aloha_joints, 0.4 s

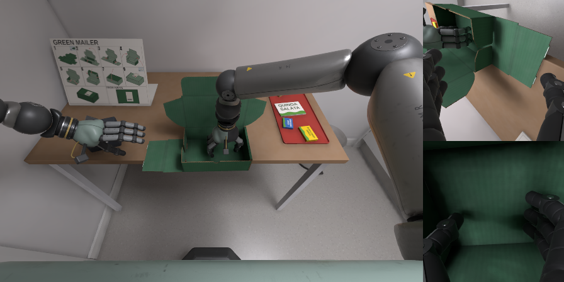R joints 100 14 -115 92 -66 6 77, 533 -50 831, 3 0 -100, -3 100 0, 78, tips 0 -49 145, 23 47 147, 0 47 146, -23 47 147. L joints 72 84 -77 116 -50 29 43, 471 265 951, 17 -72 -68, 1 69 -73, 125, tips 0 72 145, 23 -70 146, 0 -70 147, -23 -71 147. Torso joints 688. Base. Head 0 52. Camera 130 1 1407, 61 0 -79, 0 -100 0
[1.260, 1.472, -1.336, 2.023, -0.880, 0.498, 0.757, 0.99, 0.000, 0.072, 0.145, 0.023, -0.070, 0.146, 0.000, -0.070, 0.147, -0.023, -0.071, 0.147, 1.740, 0.241, -2.013, 1.611, -1.157, 0.112, 1.339, 0.62, 0.000, -0.049, 0.145, 0.023, 0.047, 0.147, 0.000, 0.047, 0.146, -0.023, 0.047, 0.147, 0.688, 0.000, 0.000, 0.000, -0.003, 0.909]

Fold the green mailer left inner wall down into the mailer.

[1.260, 1.465, -1.337, 2.014, -0.882, 0.501, 0.754, 0.99, 0.000, 0.072, 0.145, 0.023, -0.070, 0.146, 0.000, -0.070, 0.146, -0.023, -0.070, 0.146, 1.693, 0.231, -2.032, 1.576, -1.127, 0.080, 1.317, 0.63, 0.000, -0.049, 0.145, 0.023, 0.048, 0.147, 0.000, 0.048, 0.146, -0.023, 0.048, 0.147, 0.688, 0.000, 0.000, 0.000, -0.003, 0.909]
